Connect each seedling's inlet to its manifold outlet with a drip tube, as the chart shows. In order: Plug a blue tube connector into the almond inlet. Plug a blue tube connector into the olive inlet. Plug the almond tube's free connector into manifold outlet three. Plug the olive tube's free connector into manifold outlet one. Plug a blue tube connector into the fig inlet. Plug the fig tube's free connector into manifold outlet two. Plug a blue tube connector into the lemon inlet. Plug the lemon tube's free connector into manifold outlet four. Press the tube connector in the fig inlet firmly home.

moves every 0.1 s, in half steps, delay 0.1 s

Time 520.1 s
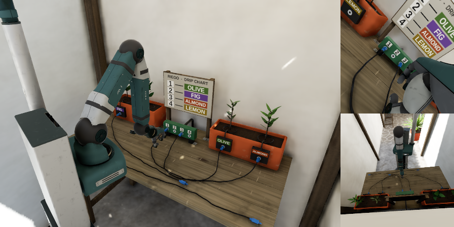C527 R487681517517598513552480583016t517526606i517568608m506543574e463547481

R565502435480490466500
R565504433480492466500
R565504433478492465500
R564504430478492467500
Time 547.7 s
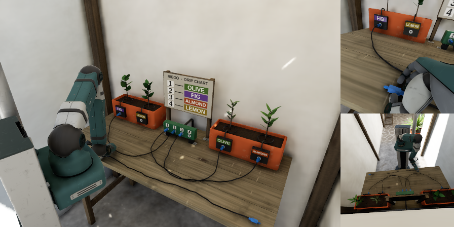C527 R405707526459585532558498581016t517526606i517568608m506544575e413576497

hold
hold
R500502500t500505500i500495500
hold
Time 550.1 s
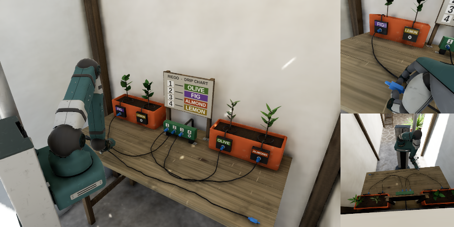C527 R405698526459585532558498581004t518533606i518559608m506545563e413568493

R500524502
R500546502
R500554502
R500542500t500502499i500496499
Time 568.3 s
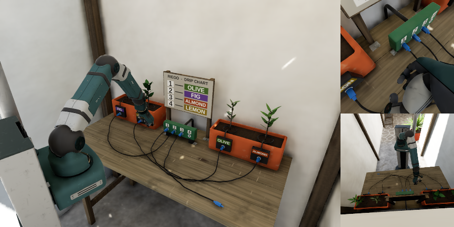C527 R459678570455573551581558488016t517526606i517568607m506543574e436562486

R563500410503468474500
R563500410501470474500
R563502410499472473500
R563502410497472471500
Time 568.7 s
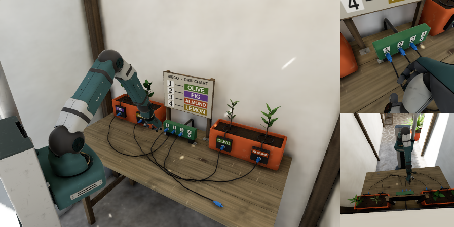C527 R473679549459581541591540511015t517526606i517568607m506543574e444554475

R561502410497472471500
R559502409496472469500
R561500412494474468500
R561502412491476470500
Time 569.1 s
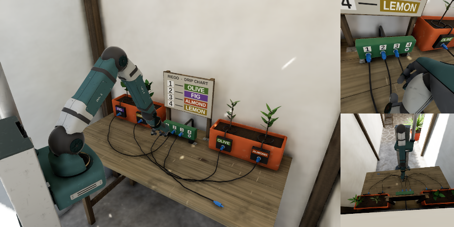C527 R485679531471590532593520529016t517526606i517568607m506543574e450550468

R561502412489478470500
R559502411487478469500
R557502413485478469500
R557502413483478468500
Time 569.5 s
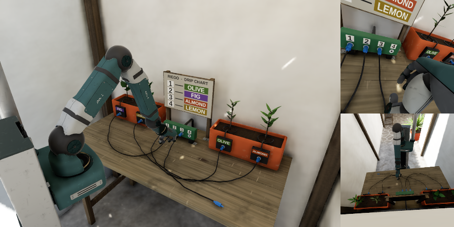C527 R496680515485596523591505541016t517526606i517568607m506543574e454549462

R556502415481480468500
R556502415481482468500
R556504415479482470500
R556504417477484469500
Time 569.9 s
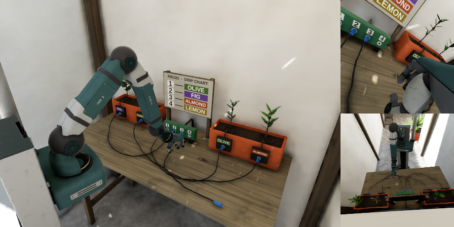C527 R508680497504599510583491554016t517526606i517568607m506543574e460548455

R554504416477484471500
R554504418475486471500
R554504418472486473500
R554504418472486473500
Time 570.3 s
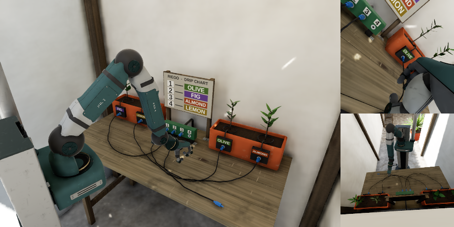C527 R520681480525597495574484566016t517526606i517568607m506543574e466550449

R551504420471486472500
R551506422470488474500
R551506422470488476500
R553508420468490476500
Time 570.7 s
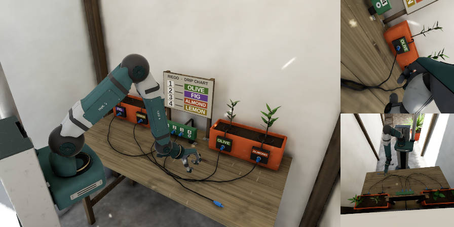C527 R532682462545586478563486576016t517526606i517568607m506543574e473554441

R554516416467492478500
R556530415469496480500
R556550417474500485500
R550562426482504489500
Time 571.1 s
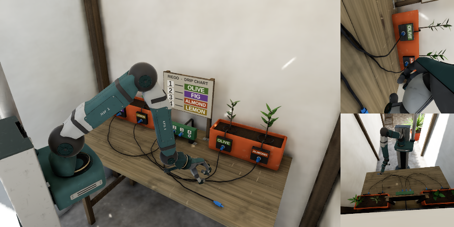C527 R542685448557574465558494581016t517526606i517568607m506543574e479559436

R539566440489506494500
R526554458496506497500
R512530478
R503510492500502500500
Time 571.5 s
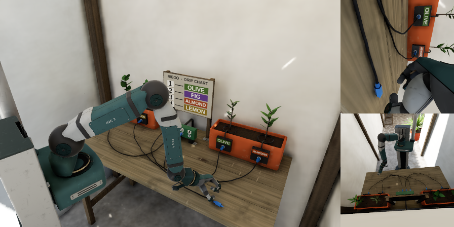C527 R551697435560567457560498580016t517526606i517568607m506543574e488572430

hold
hold
R505520497
R507540493500502500500
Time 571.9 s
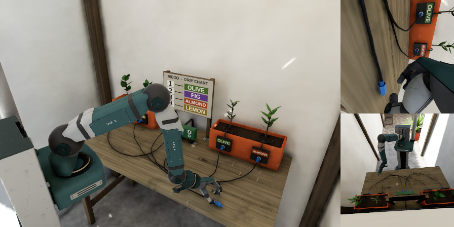C527 R552698434559567456561498579016t517526606i517568607m506543574e489575430

R505548493
R502538498
R500520502
R500508502
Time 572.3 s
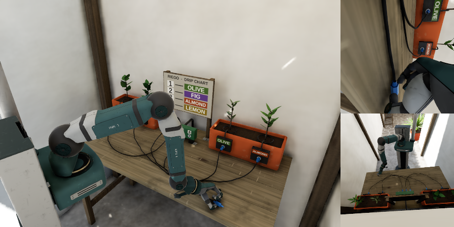C527 R553707433559567456561498579015t517526606i517568607m506543574e491582429

hold
Rt501505500i500495500
hold
hold
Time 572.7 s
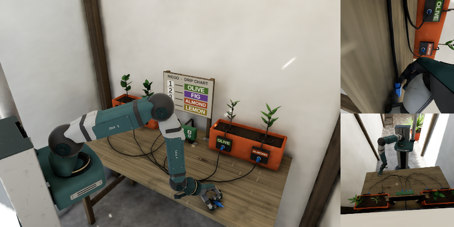C527 R553707433559567456561498579013t516527606i517566607m506543574e491582429

Ri500495500
Ri501495500
Rt501497500
Ri501495500
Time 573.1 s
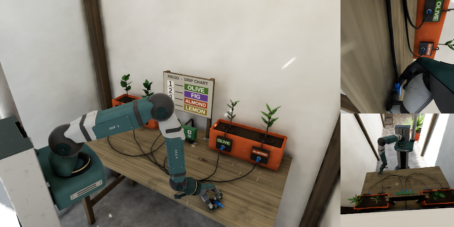C527 R553707433559567456561498579008t517530606i518561608m506543574e491582430

Ri500495500
hold
Ri501495500
Ri501495500
Rt500501500i500499499
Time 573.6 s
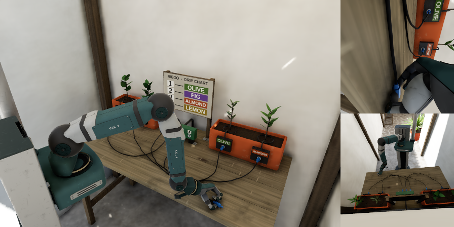C527 R553707433559567456561498579008t518527606i519557608m506543574e491582430

Rt500506498i500496497m500500498
Rt500510497i501493495m500500497
R498500500t501509497i502491495
R498492500t501509497i502489495m500500497
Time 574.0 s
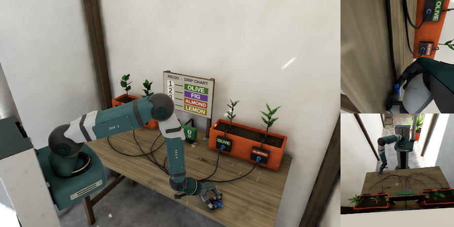C527 R553707433559567456561498579005t517531606i518557608m507544571e491582429

R500482500m500500497
R500470500t500506496i502490495m500500497
R500462500t499503497i501493497m500500497
R502454500t499502497i501494497m500500497
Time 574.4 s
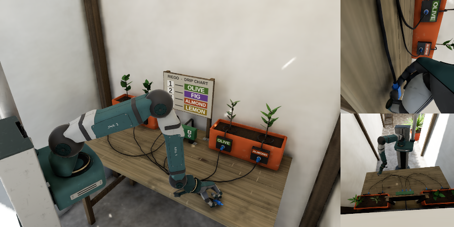C527 R552703433559567456561498579004t519532607i519557608m507544568e490579429

R500464498t499501498m500500497
R500480498m500500497
hold
R500500500
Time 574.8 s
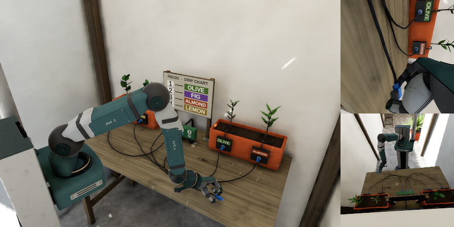C527 R553697433559567456561498579004t519531606i518557608m507544565e488573429

Rm500501498
R507494516498496500500t499505497i502492496m500501499
R520480544494488501500t499508496i502490495
R529468574489480502500
R530462593486474501500t500509495i502487494
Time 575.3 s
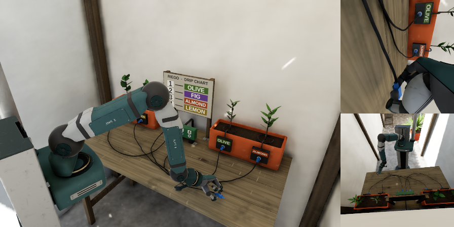C527 R554695436561567457558500581004t519532607i519557608m507545563e487571431

R525464598482470501500
R517464599480468500500
R505470596478468500500t500511493i503485491
R493474592478468498500t500513491i504484489
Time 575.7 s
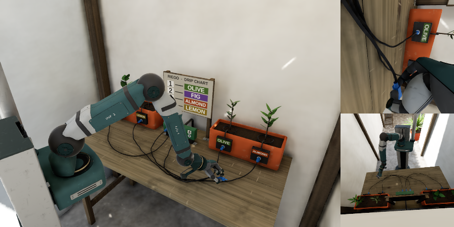C527 R560688455568562461541511590004t519532607i518556609m507545563e483567439

R486478585478468498500t500516490i504482488
R479482580478468498500t500517489i504480486
R473486572478470498500t501519487i505478484
R467488569478468498500t501520487i505478483
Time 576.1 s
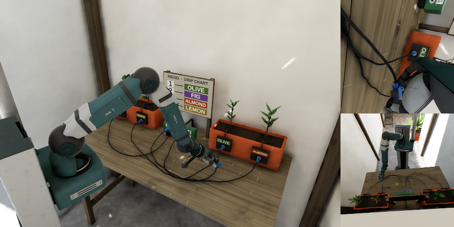C527 R558682475578554470517528595003t519533607i519556609m507545563e477563449

R464492565478468496500
R460494562478468496500t500516489i504480486m500501499
R457496557478468496500t500515490i504481487
R453496555478468496500t499512492i503484489
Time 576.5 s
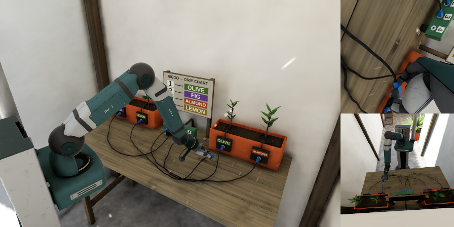C527 R550680488585548480498542591003t519533607i519557609m507545563e473561454

R452496552479468494500t499511493i503484490
R452498552479468494500
R450498550479468494500
R450498550479468494500t499509494i503486492
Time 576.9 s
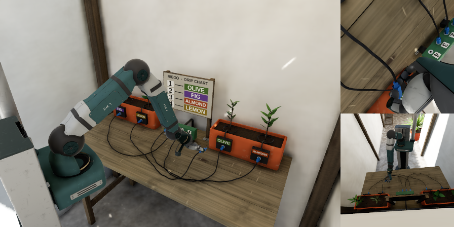C527 R542680498590543491482555582003t519533607i519557609m507546562e469560458

R453498548481468492500t499508494
R453500548481468492500i503487492
R453500548481468492500t499510493i503485490
R452498550481466492500t499509494i503486491
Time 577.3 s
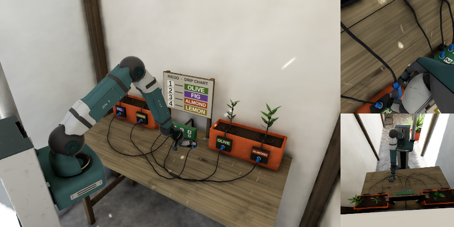C527 R532679508592538506468567567003t519533607i518557609m507546562e464558463

R452496550481466492500t499511493i503484490
R453496548481466492500t499513491i503482488
R453498548483466493500t500515490i504480486
R453500548483466491500t501517489i504479485
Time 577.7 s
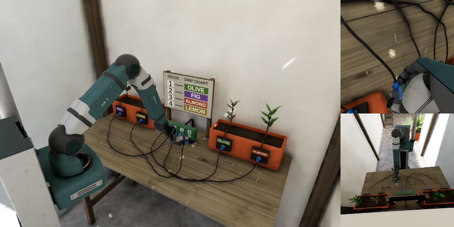C527 R523678518591535524458577548003t518533607i519557609m507546562e459557467

R457500555483466491500t501519487i505477483
R468502565485468491500
R485506568487474494500
R507508564492484497500
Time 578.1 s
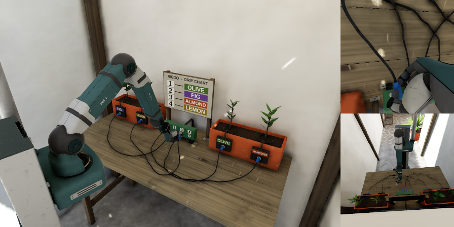C527 R514678530585533540454584528003t518533607i518557609m507546562e455558472

R514508547
R510504524500498500500
Rt500516490i505480486
Rt499511493i503483489m500500499
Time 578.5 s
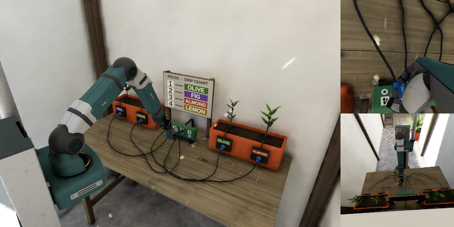C527 R516680540583533545454586522003t518533607i518557609m507546562e455562475

Rt499507495i503487492
R508504501
R525512507497504504500m500500501
R541522510495506507500
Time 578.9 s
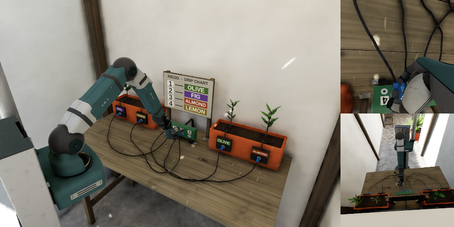C527 R517680540583533545454586522003t518533607i518557609m507546561e456564476

R548530513493506507500
R544538516495506507500
R531546518497504506500
R519546518497502504500t499509494i503486491
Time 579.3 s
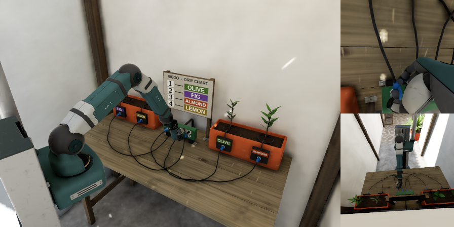C527 R525686543583538540451585520004t518533607i518557609m507546562e460571477

R507540516
R500526510t499508494
R497512504t499508495i503487492
R500502502t501510494i503486492
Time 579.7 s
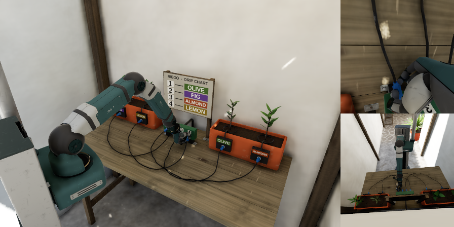C527 R528695546583540539450584520004t518533607i519557609m507546562e462580480

hold
hold
hold
R502498500
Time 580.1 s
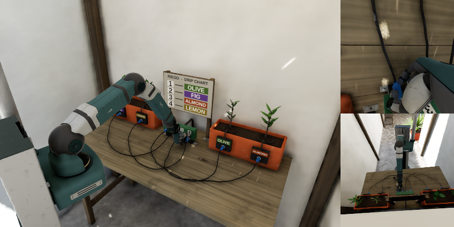C527 R528695546583540539450584520004t519533607i518557609m507546562e462580480

R502498502
R504500503
R504500503
R504500503
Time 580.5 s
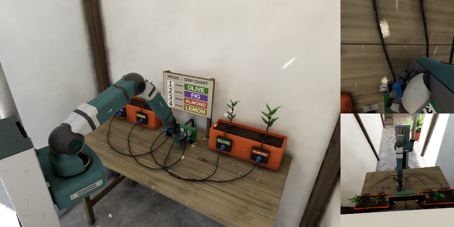C527 R528695547583540539450584520004t519533607i518557609m507546562e462580480

R504500503
R503500505
R503500505
hold
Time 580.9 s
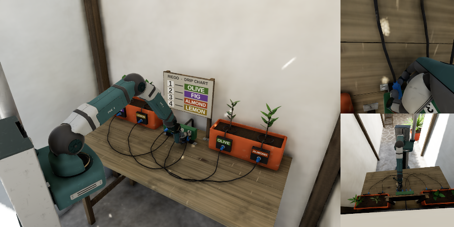C527 R528695547583540539450584519004t519533607i518557609m507546562e462581481

R504500503t500511494i503485492
Rt500514492i503483490
Rt500516491i504481488
Rt501518489i504479486
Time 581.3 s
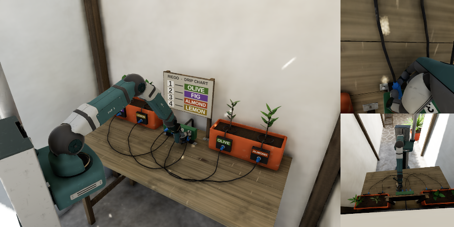C527 R529695548583540539450584519003t519533607i519556609m507546562e462581481

Rt501520487i504478484
R500498502500498498500t501520488i504478485
R500496502501496494500t501517490i504480487
R497496504501494492500t500515492i503482489
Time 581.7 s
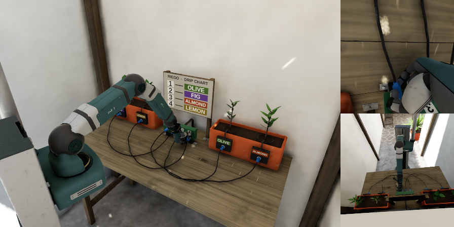C527 R528695548583539540450585519003t519533607i519556609m507546562e462581481

R497494506501492492500t500514492i503483489
R495494507501492492500t499513493i503484490
R495494507504492491500t499512493i503484491
R495494507503494492500i503485491
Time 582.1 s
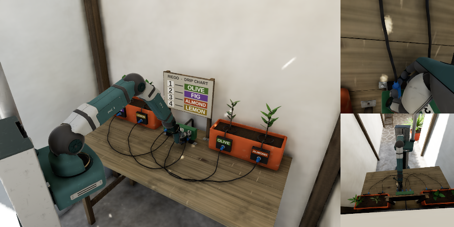C527 R528694548582535545454587518004t520533607i519556609m507546562e462580481

R497494508501496494500i503485491
Rt498511494
hold
R501494506i503486492
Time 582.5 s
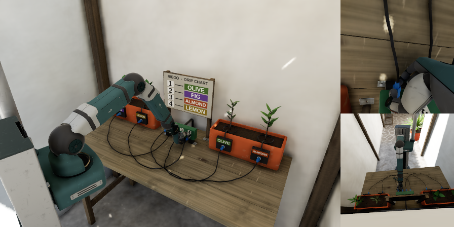C527 R527694549582533547455588517004t521533607i518556609m507546562e462580481

R501494506500498500500t498516491i504482489m500499501
R501492508496496501500t499522486i505476483
R500492510494496501500i506476482
R504492513t499523485
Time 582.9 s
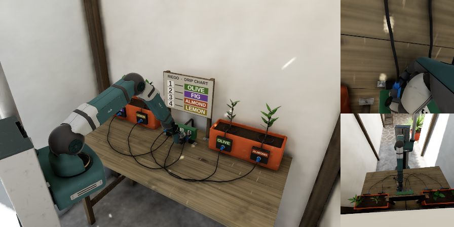C527 R527694549581535547454588514003t522532607i519556609m507545563e462580481

R507492516
R509490518
R509490518
R509488516
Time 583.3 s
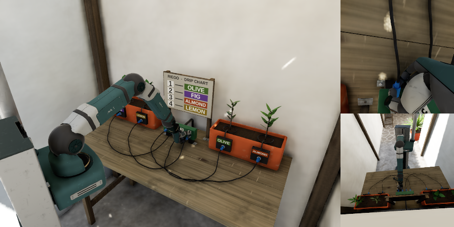C527 R527694550581536547454588513003t523533607i518556609m507545563e462581481

R509488516
R507490516
R507492516
R509494516
